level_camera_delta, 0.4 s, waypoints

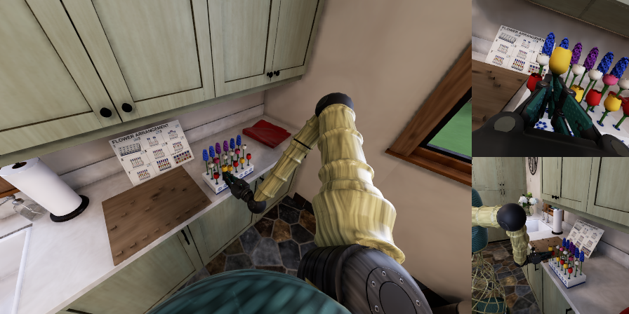R -54 626 590, -64 2 77, 77 0 64, 5. Base. Camera 770, 0 64 77, 100 0 0

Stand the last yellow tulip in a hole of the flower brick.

R486506546502501501495 B500500499
